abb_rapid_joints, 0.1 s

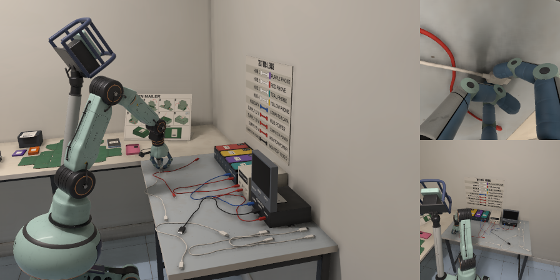R joints -38 8 115 0 35 -35, 348 308 2, 7 23 -97, 30 92 24, 23, tips 0 28 102, 14 5 134, -14 6 135. Torso joints 74. Base. Camera 170 -1496 710, 22 93 -30, 97 -24 -2
MoveAbsJ [-38.4,8.4,114.5,0.0,35.2,-35.3], vmax, fine, tool0;
g_MoveTo 23.2;
Set_thumb [0.0,28.1,102.2];
Set_index [14.2,5.1,134.5];
Set_middle [-14.4,6.0,134.7];
Set_torso [73.7];
Set_base [0.0,0.0,0.0];

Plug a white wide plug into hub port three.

MoveAbsJ [-38.4,8.5,114.7,0.0,35.1,-35.4], vmax, fine, tool0;
g_MoveTo 8.6;
Set_thumb [0.0,28.1,100.2];
Set_index [3.2,2.8,128.7];
Set_middle [-3.8,3.3,129.8];
Set_base [0.1,0.2,0.0];
